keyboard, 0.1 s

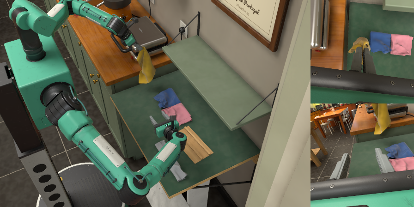R -56 1303 1153, -45 13 88, 89 1 45, 56. L -146 1178 1547, 51 84 19, 34 1 -94, 4. Base. Camera 1504, -4 72 69, 100 5 0

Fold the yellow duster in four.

L> a8 r13 s10 e3 j1 x4
